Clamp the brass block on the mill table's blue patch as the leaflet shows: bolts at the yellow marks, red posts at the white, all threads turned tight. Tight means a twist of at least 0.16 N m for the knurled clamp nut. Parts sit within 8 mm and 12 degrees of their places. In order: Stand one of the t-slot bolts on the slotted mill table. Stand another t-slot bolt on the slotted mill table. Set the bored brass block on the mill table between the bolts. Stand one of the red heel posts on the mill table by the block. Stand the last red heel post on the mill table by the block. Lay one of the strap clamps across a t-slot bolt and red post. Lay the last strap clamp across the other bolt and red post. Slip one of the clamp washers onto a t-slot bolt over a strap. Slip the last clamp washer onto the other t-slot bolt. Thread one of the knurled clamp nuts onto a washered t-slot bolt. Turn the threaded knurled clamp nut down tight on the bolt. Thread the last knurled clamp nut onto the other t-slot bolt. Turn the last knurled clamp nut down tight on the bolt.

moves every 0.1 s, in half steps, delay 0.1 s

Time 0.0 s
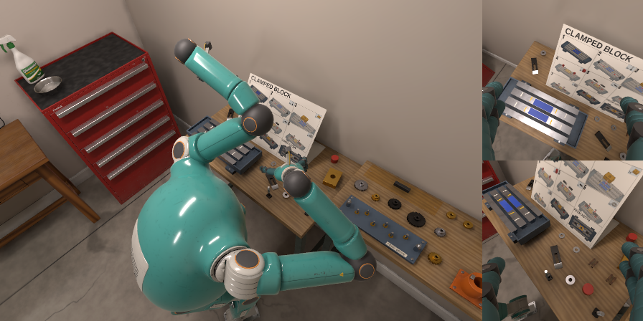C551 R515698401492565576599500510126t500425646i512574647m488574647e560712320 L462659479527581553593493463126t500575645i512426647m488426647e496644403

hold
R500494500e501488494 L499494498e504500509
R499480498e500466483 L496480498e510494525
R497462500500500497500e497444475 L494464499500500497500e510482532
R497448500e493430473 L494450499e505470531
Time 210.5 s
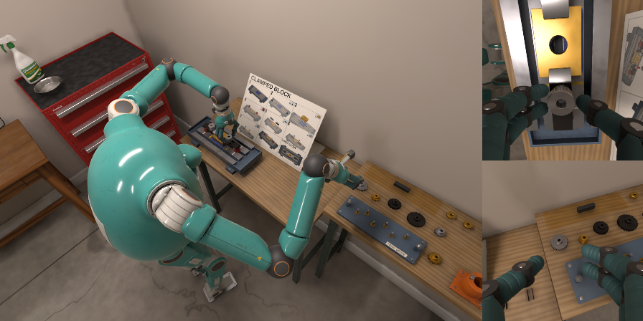C551 R570708394560572534549500413042t500470645i512529646m488529647e504711324 L459734475500600499563500577031t500524646i512476647m488476647e402673523

L498500501500388500500
L498500501500388500500e498500501
L499500498500388500500
L499500498500388500500
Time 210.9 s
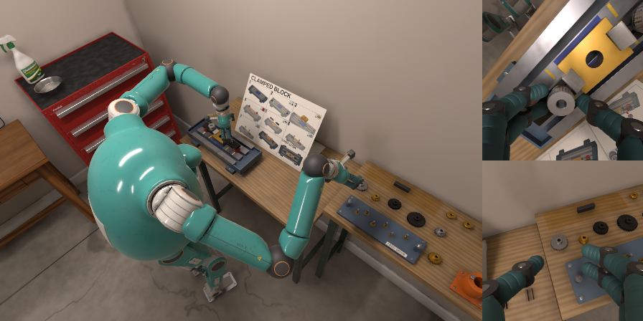C551 R570708394560572534549500413042t500470645i512529646m488529647e504711324 L459734475500600500485501599032t500525646i512476647m488476647e402674523

L499500498500388500500
L497500500500388500500
L499500498500388500500e498502501
L499500498500388500500
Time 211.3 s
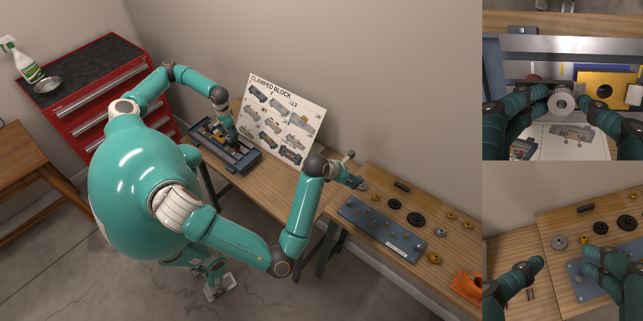C551 R570708394560572534549500413042t500470645i512529646m488529647e504711324 L459734475500600500417501556032t500525646i512476647m488476647e401675523

L502500499500388500500
L502500499499388498500
L499500498499386498500
L499500498498388501500e500502500
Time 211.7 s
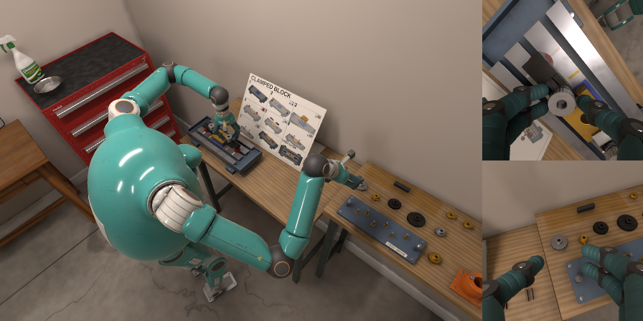C551 R570708394560572534549500413042t500470645i512529646m488529647e504711324 L459734475501600499403501478032t500525646i512476647m488476647e401677523

L502500499498386501500
L502500499500386500500
L502500499500386500500
L502500499500388500500
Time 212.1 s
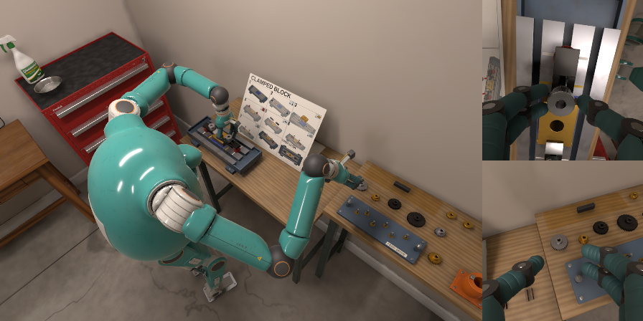C551 R570708394560572534549500413042t500470645i512529646m488529647e504711324 L459734474501600499452500412032t500525646i512476647m488476647e402678523

L502500499500388500500e502502499
L502500499500388500500
L501500502500396500500t500495500i500505500m500504500
L501500502500434500500i500506500m500505500
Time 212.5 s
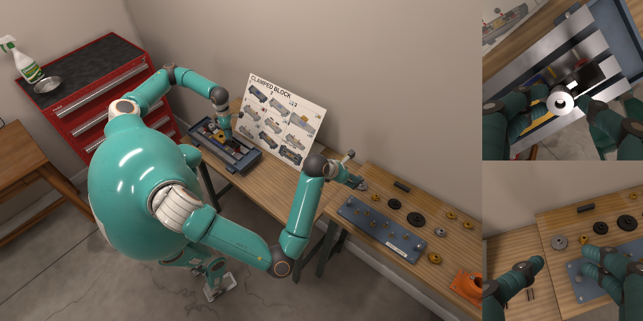C551 R570708394560572534549500413042t500470645i512529646m488529647e504711324 L459734474501600499531499405031t500525646i512476647m488476647e402679523

L500500500500474500500t500495500i500506500m500505500
Lt500499500i500503500m500505500
Lt500495499i500504499m500503499
Lt500489496i500508497m500507497
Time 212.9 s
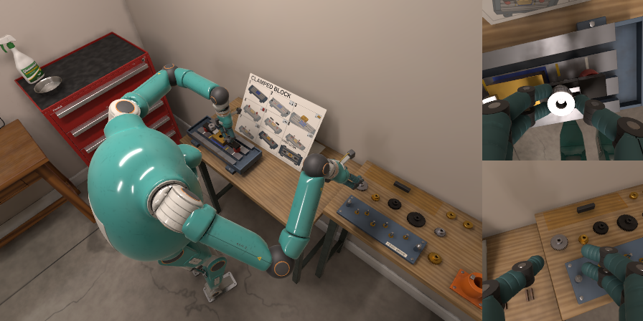C551 R570708394560572534549500413042t500470645i512529646m488529647e504711324 L459734474501600499550499413024t500521646i512481647m488481647e402680523

Lt500483493i500512495m500511496
L500500500500506500500t500480491i500516494m500515495
L500500500500546500500t500471485i500523490m500522491
L498500501500588500500t500468482i500526488m500525488
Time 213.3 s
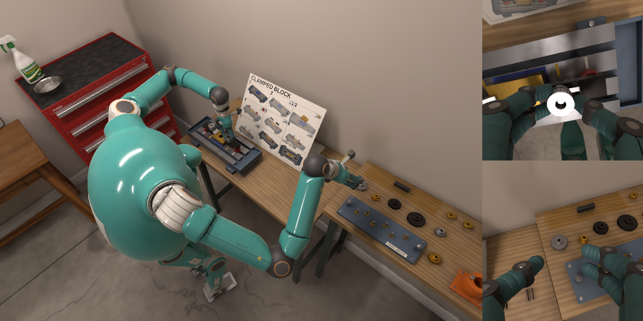C551 R570708394560572534549500413042t500470645i512529646m488529647e504711324 L459734474501600499545499411021t500519645i512482647m488481646e402680523

L498500501500608500500i500527487m500526488
L497500500500612500500i500527488
L497500500500614500500
L498500501500612500500e501486502
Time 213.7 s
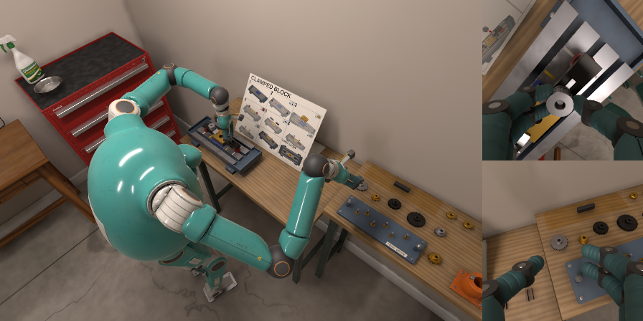C551 R570708394560572534549500413042t500470645i512529646m488529647e504711324 L459734474501600499468499405019t500518644i512482646m488481646e401679523

L500500500500614500500
L498500501500612500500
L498500501500614500500
L498498501500612500500
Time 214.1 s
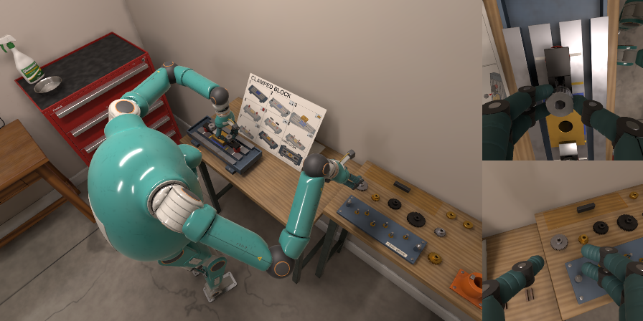C551 R570708394560572534549500413042t500470645i512529646m488529647e504711324 L459734474501600499409500459019t500518644i512482646m488481646e401677523

L500498503500612500500
L500500503500614500500
L501500502500614500500
L501500502500612500500e502488499
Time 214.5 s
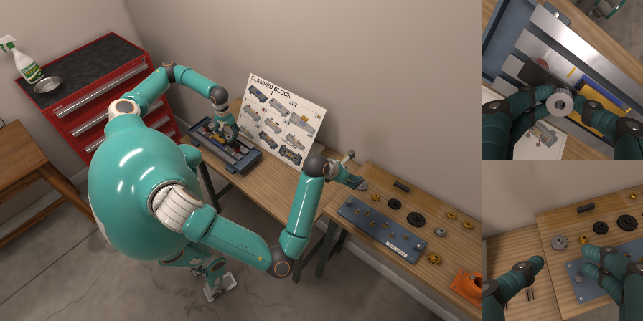C551 R570708394560572534549500413042t500470645i512529646m488529647e504711324 L459734475501600499409501540019t500518644i512482646m488481646e401676524

L501500502500612500500
L501500502502612499500
L500500500502612499500
L500500500502614499500
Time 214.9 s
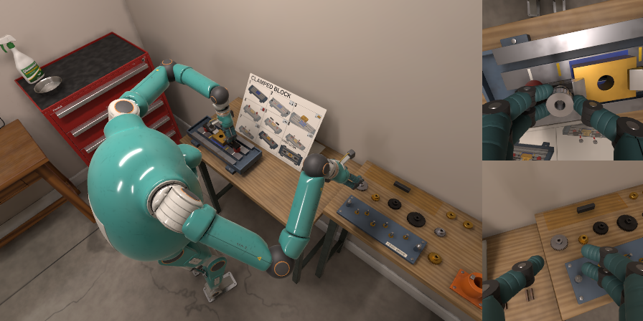C551 R570708394560572534549500413042t500470645i512529646m488529647e504711324 L459734475501600499467501595019t500518644i512482646m488481646e401674523

L503500500501614502500
L503500500501612502500
L502500499500612500500
L502500499499614498500e500490500
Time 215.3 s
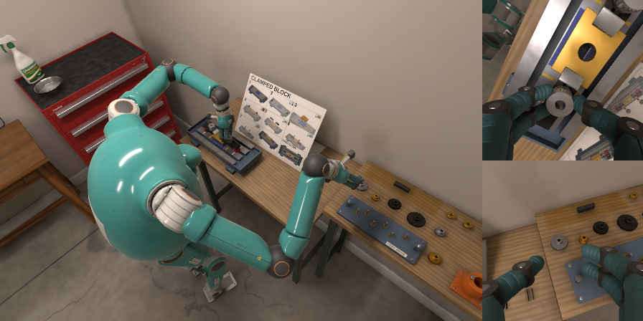C551 R570708394560572534549500413042t500470645i512529646m488529647e504711324 L459735475500600499548501588019t500518644i512482646m488481646e402674523

L502500499502614499500
L502498499502612499500
L500500497500614500500
L500500500500614500500
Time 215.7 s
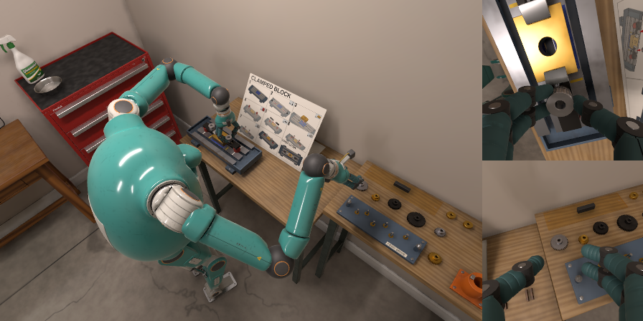C551 R570708394560572534549500413042t500470645i512529646m488529647e504711324 L459735475500600499597500524019t500518644i512482646m488481646e402672523

L500498500500612500500
L499498498499604498500t500476489i500521492m500521492
L500500497499566498500t500492497i500507498m500507498
L500500500502518499500t500501500i500499500m500499500
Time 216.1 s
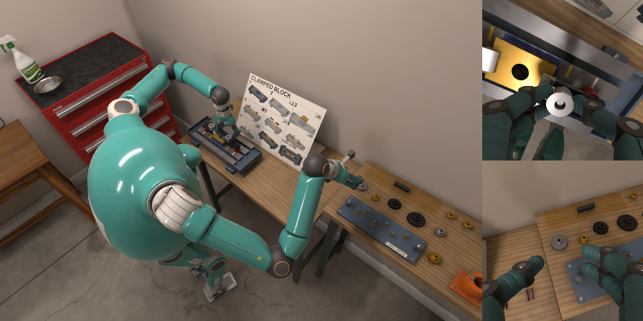C551 R570708394560572534549500413042t500470645i512529646m488529647e504711324 L459735475500600499586499450020t500518644i512482647m488481646e402672523

L500500500500460500500t500502500i500498500m500498500e501494502
L500500500500414500500t500502500i500497500m500497500
L501500502500394500500t500502500i500497500m500497500
L501498502500390500500
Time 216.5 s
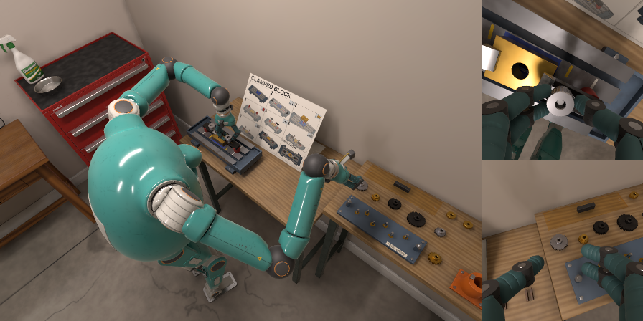C551 R570708394560572534549500413042t500470645i512529646m488529647e504711324 L459735475500600500599499484026t500521645i512479647m488478647e402672523

L498500501500388500500
L498500501500390500500t500501500i500499500
L498500501500390500500t500502500
L498500501500390500500e497500500
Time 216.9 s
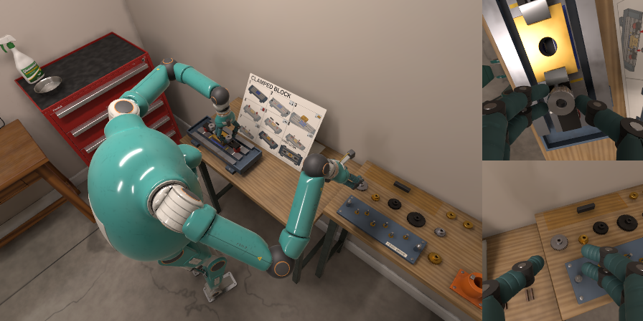C551 R570708394560572534549500413042t500470645i512529646m488529647e504711324 L459734475501600500580500561029t500523645i512477647m488476647e402673523

L500500500500390500500
L500500500500388500500
L498502501498390501500
L498500501500390500500
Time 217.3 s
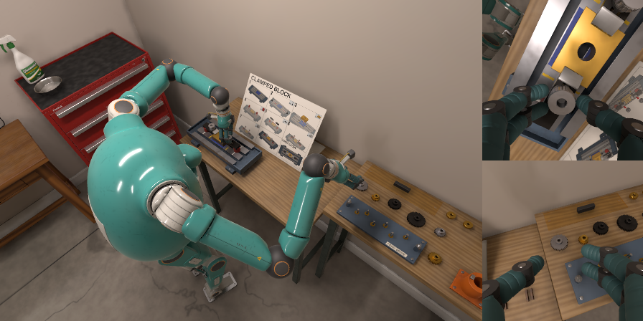C551 R570708394560572534549500413042t500470645i512529646m488529647e504711324 L459735475500600500510500600031t500524645i512477647m488476647e402674523

L498500501500390500500e498500501
L499500498500390500500
L499500498500390500500t500501501
L499500498500388500500
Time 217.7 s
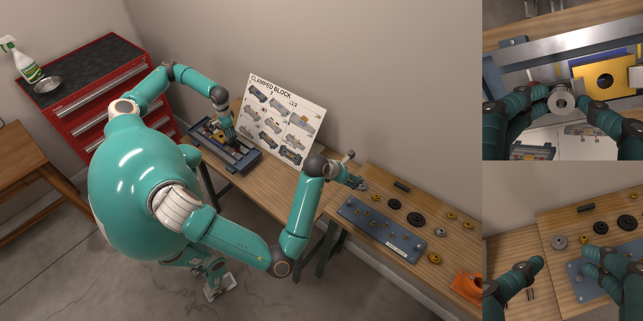C551 R570708394560572534549500413042t500470645i512529646m488529647e504711324 L459734475500600499434501575031t500524645i512477647m488476647e402675523

L499500498500390500500
L499500498500390500500e500500500
L499500498500390500500
L499500498500388500500
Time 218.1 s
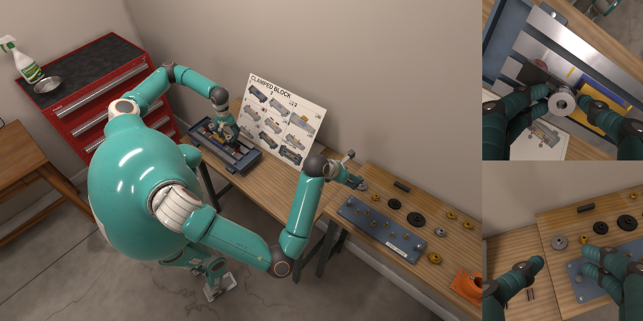C551 R570708394560572534549500413042t500470645i512529646m488529647e504711324 L459735475500600500400500504032t500525646i512477647m488476647e402676523

L500500497500390500500
L502500499500390500500
L502500499500388500500
L502500499499390498500e500502500
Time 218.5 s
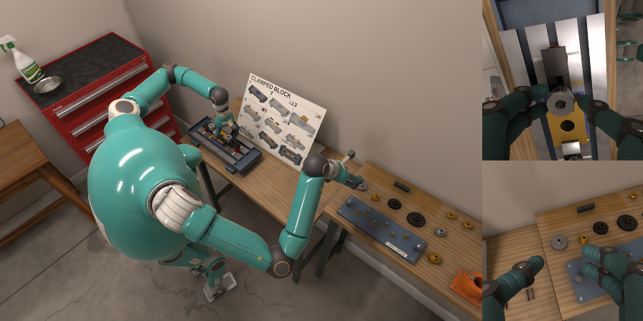C551 R570708394560572534549500413042t500470645i512529646m488529647e504711324 L459734474500600499428500430032t500525646i512477647m488476647e402678523

L502500499499390498500
L503500500500390500500
L503500500500390500500
L502500499500396500500t500495500i500505500m500505500
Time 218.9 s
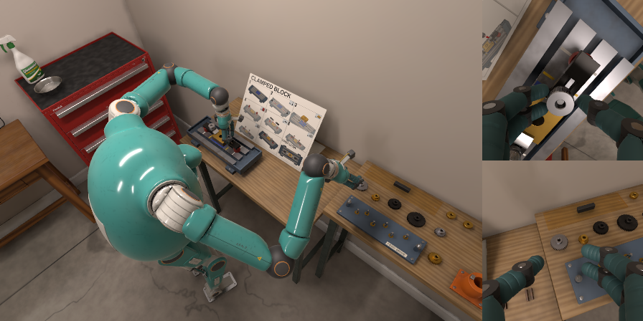C551 R570708394560572534549500413042t500470645i512529646m488529647e504711324 L459734474501600499501499400032t500525646i512477647m488476647e402679523

L500500500500434500500t500494500i500506500
L500500500500474500500t500494500i500506500m500505500
Li500503500m500506500
Lt500487495i500510497m500510497
